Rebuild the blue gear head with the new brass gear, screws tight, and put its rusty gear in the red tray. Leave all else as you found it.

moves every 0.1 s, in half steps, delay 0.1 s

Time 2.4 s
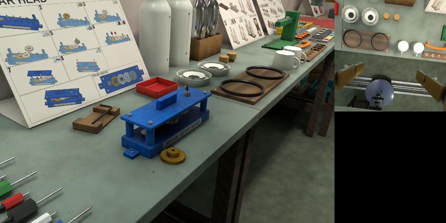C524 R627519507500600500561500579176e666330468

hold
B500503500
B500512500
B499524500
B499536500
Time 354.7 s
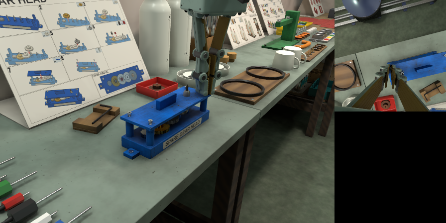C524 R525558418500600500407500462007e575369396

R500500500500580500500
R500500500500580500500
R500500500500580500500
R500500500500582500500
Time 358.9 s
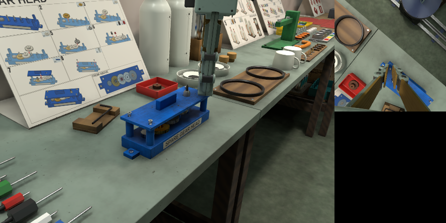C524 R525558418500600500495500400014e575369396

R500500500500418500500
R500500500500418500500
R500500500500418500500
R500500500500420500500
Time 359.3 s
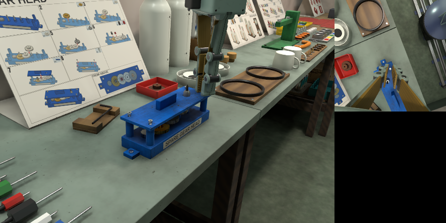C524 R525558418500600500553500415014e575369396

R500500500500420500500
R500500500500420500500
R500500500500418500500
R500500500500418500500
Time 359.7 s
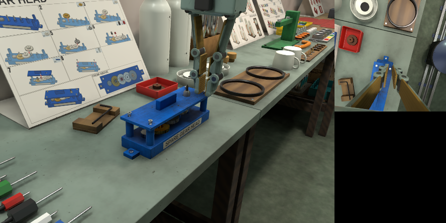C524 R525558418500600500592500461014e575369396

R500500500500420500500
R500500500500420500500
R500500500500420500500
R500500500500420500500
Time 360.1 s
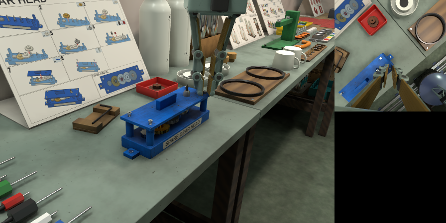C524 R525558418500600500598500521014e575369396

R500500500500420500500
R500500500500418500500
R500500500500418500500
R500500500500420500500
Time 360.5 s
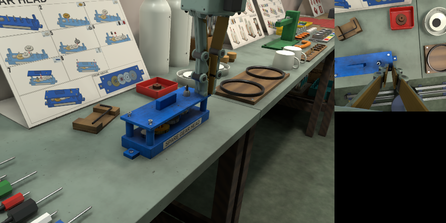C524 R525558418500600500567500574014e575369396

R500500500500420500500
R500500500500420500500
R500500500501420502500
R500500500501420502500
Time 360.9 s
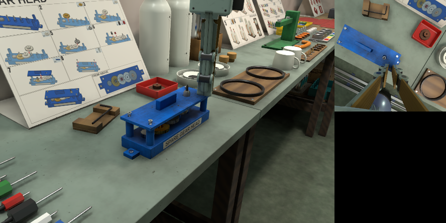C524 R525558418500600500513500599014e575369396

R500500500500420500500
R500500500500420500500
R500500500500418500500
R500500500500420500500
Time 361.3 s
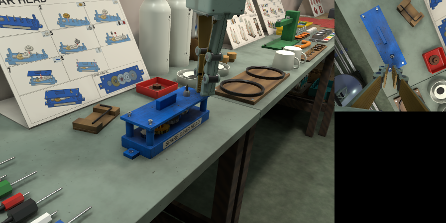C524 R525558418500600500454500589014e575369396

R500500500500420500500
R500500500500418500500
R500500500500418500500
R498500501500420500500
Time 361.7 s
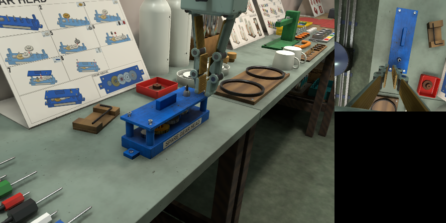C524 R525558418500600500411500545014e575369396

R500500500500420500500
R500500500501420502500
R500500500501420502500
R500500500500420500500
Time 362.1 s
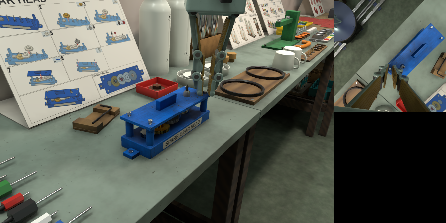C524 R525558418500600500401500486014e575369396

R500500500500418500500
R500500500500420500500
R500500500500442500500
R500500500500474500500
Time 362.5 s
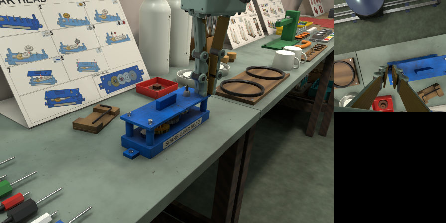C524 R525558418500600500426500433014e575369396

hold
R500500500500500500492
hold
R500500500
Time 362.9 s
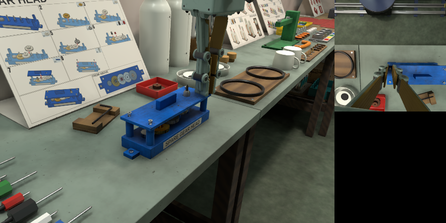C524 R525559418500600500431500428014e575369396

hold
hold
hold
R500500500500536500500
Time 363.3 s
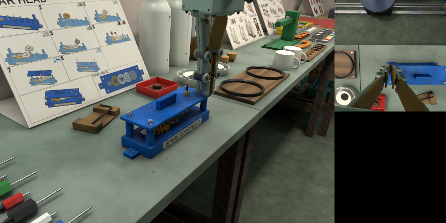C524 R525558418500600500430500428007e575369396

R500500500500570500500
R500500500500580500500
R500500500500580500500
R500500500500582500500
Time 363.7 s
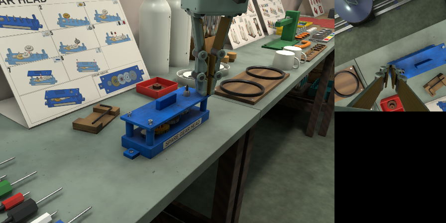C524 R525558418500600500403500476007e575369396

R500500500500582500500
R500500500500580500500
R500500500500580500500
R500500500500580500500
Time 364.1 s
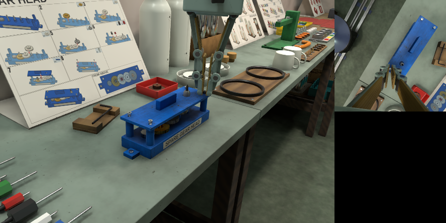C524 R525558418500600500407500537007e575369395

R500500500500580500500
R500500500500582500500
R500500500500582500500
R500500500500580500500
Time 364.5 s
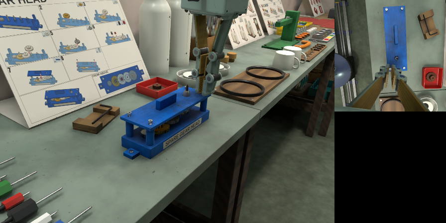C524 R525559418500600500446500584007e575369395

R500500500498580501500
R500500500498580501500
R500498500500580500500
R500498500499580498500
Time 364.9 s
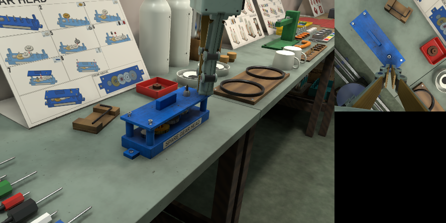C524 R525559418499600500503500600007e575369396

R500498500499580498500
R500498500500582500500
R502498499500582500500
R502498499500580500500
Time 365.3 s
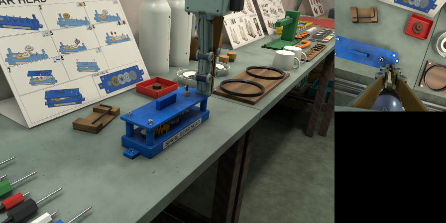C524 R525559418500600500561500579007e575369395

R500498500500580500500
R500498500500580500500
R500498500498580501500
R500498500498580501500
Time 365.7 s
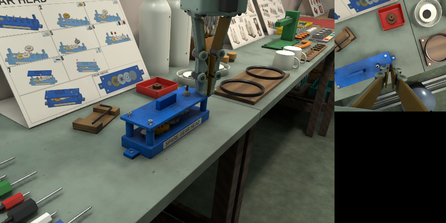C524 R525559418500600500595500531007e575369396

R500498500500582500500
R500498500500580500500
R500498500500580500500
R500498500500580500500
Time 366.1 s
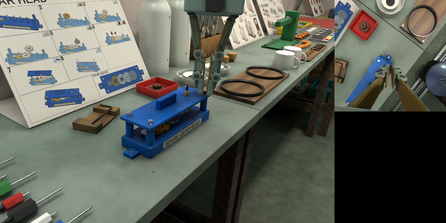C524 R525559418500600500595500470007e575369396

R500498500500580500500
R500498500498580501500
R500498500498582501500
R500498500500582500500
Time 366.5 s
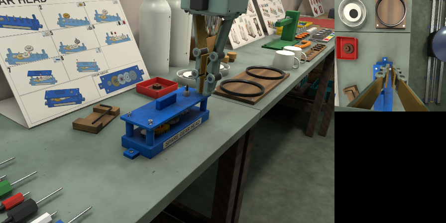C524 R525559418500600499560500420007e575369396

R500498500502580499500
R500498500500580500500
R500498500498580501507
R500498500498560501500
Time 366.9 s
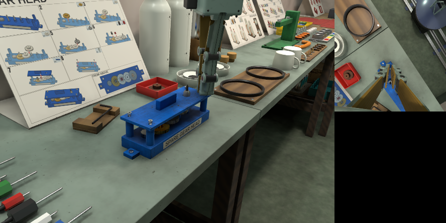C524 R525559418500600500504500400007e575369396

R500498500500526500500
hold
hold
hold
R500500500500494500500
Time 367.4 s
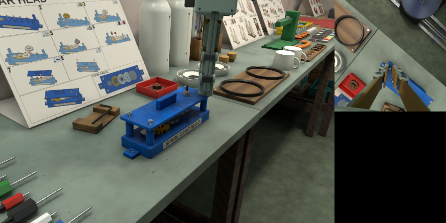C524 R525558418500600500492500400014e575369396

R500500500500466500500
R500500500500436500500
R500500500500422500500
R500500500500418500500
